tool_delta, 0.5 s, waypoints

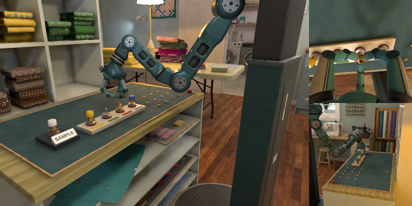R -170 278 903, 1 100 1, 94 -1 33, 15, tips 0 -14 136, 14 8 136, -14 8 136. Base. Camera 1145, 0 32 95, 100 1 0

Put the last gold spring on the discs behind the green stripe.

R437445507501499482485t500509493i486492489m515492488 B500500500
